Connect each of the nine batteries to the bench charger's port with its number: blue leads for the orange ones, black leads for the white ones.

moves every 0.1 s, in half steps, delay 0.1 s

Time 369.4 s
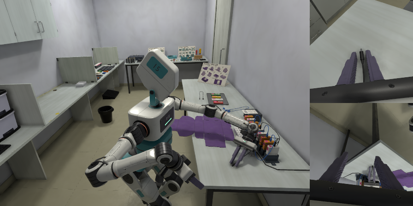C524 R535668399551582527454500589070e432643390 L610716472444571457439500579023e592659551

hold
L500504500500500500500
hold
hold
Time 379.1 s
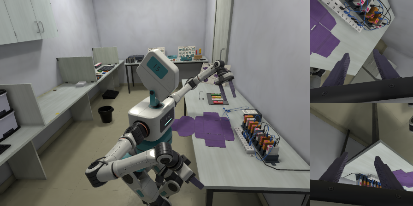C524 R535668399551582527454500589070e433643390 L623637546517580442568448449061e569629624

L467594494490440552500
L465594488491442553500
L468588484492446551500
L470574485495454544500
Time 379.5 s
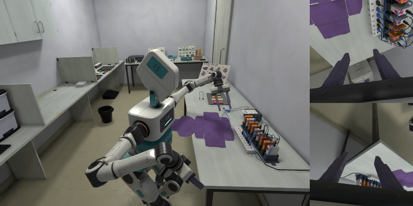C524 R535668399551582527454500589070e433643390 L615659544512581443598483496061e562640632

L478554490497470532500
L487532494498482520500
L494516497499492510500
hold
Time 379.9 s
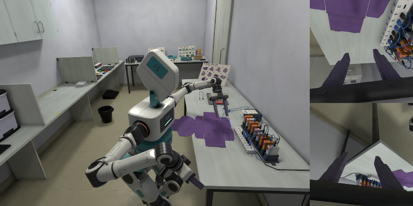C524 R535668399551582527454500589070e433643390 L611668542507582443599500513061e561642633

hold
hold
B504500500
B516500500
B530500500
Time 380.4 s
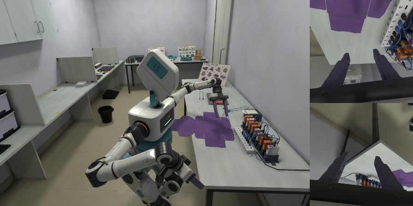C524 R535668399551582527454500589070e433643390 L611668542507582443599500512061e562642632

B536500500
B531500499
B516500499
hold
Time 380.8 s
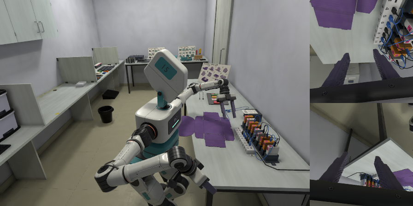C524 R548668392551582527454500589070e445643383 L624668535507582443599500512061e574642626

hold
hold
hold
hold
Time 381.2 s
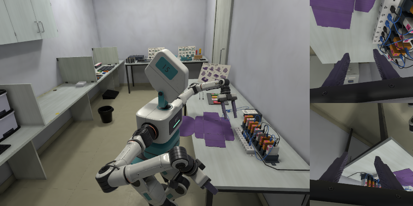C524 R548668392551582527454500589070e445643383 L624668535507582443599500512061e574642626

hold
L505504513
L510510529
L516516553
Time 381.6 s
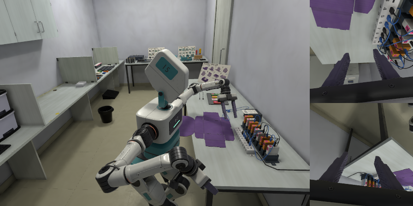C524 R548668392551582527454500589070e445643383 L625669538507582443599500512061e573643626

L523522577
L532530599507500500500
L535536614515500498500
L536538620527502498500
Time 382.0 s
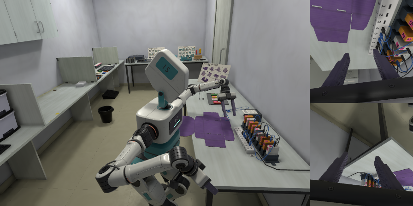C524 R548668392551582527454500589070e445643383 L632675558507584447599499512061e567647630

L537540624540502498500
L538540626551504496500
L537538629556504498500
L536538631559502498500
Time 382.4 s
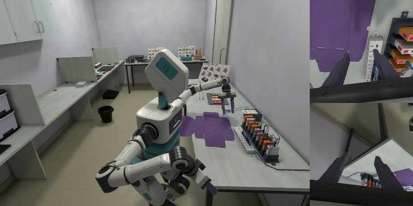C524 R548668392551582526454500589070e445643383 L638682582507596472600495508061e569646629

L539536632561504497500
L539532632562504499500
L538530630561504502500
L538528630561504502500
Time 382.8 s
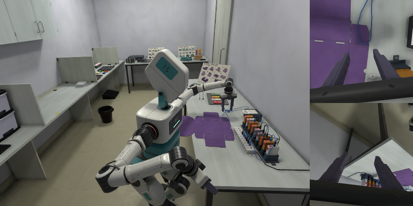C524 R548668392551582526454500589070e445643383 L646690611506599515600493503061e573644626

Re500502500 L538528630560504500500e518494487
L540526629560504500500
L540522629559504503500
L538524626553504504500
